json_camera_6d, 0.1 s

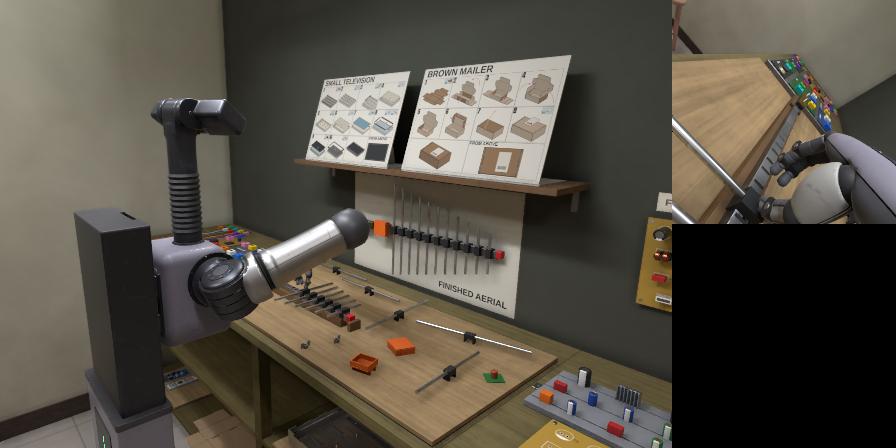R -102 182 1431, -8 94 32, -60 -30 74, 20, tips 12 23 104, 20 56 105, 5 55 106, -8 34 55. Base. Camera 572, 0 -98 -22
{"arm": {"position": [-0.102, 0.182, 1.431], "rotation": [-0.793, 0.139, -0.593, -0.604, -0.301, 0.738], "gripper": 0.020, "thumb": [0.012, 0.023, 0.104], "index": [0.020, 0.056, 0.105], "middle": [0.005, 0.055, 0.106], "ring": [-0.008, 0.034, 0.055]}, "base": [0.000, 0.000, 0.000]}

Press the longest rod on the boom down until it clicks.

{"arm": {"position": [-0.101, 0.199, 1.432], "rotation": [-0.792, 0.136, -0.595, -0.605, -0.298, 0.738], "gripper": 0.020, "thumb": [0.012, 0.022, 0.104], "index": [0.020, 0.056, 0.105], "middle": [0.005, 0.055, 0.106], "ring": [-0.008, 0.034, 0.054]}, "base": [0.000, 0.000, 0.000]}
